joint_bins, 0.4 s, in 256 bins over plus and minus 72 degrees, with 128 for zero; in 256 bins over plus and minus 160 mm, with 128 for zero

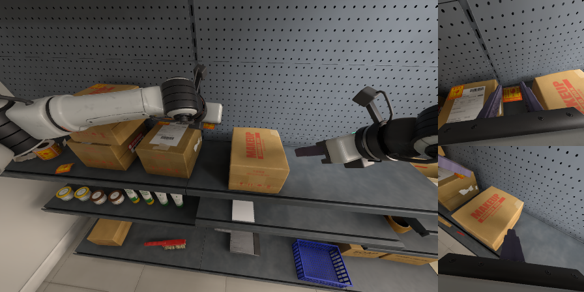R joints 93 72 -84 132 -110 63 42, 489 -212 1069, 61 27 -74, 40 -92 0, 0. L joints 93 32 -86 108 -134 79 74, 609 81 1090, 76 -7 -64, -10 -99 0, 49. Torso joints 394. Base. Head 5 41. Camera 154 7 1371, 75 6 -66, 8 -100 0

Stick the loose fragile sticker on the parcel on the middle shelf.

128 128 128 128 128 128 128 0 127 96 127 100 124 134 134 93 128 128 128 128 128 128
